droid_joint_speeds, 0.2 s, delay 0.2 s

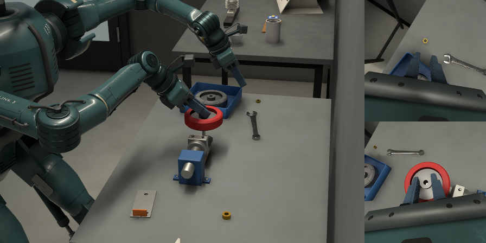R joints 81 2 -83 91 -133 65 51, 497 181 116, 53 48 -70, 68 -74 0, 25. L joints 107 81 -113 106 -115 69 64, 483 479 77, 42 26 -87, 55 -84 1, 22. Torso joints 257. Base. Camera 1096 -1073 804, -41 79 -46, 89 45 -3

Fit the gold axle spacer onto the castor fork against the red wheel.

[0.00, 0.00, 0.00, 0.00, 0.00, 0.00, 0.00, 1.00, -0.11, -0.08, -0.02, -0.12, -0.02, -0.09, 0.08, 0.80, 0.000, 0.000, 0.000, 0.00]
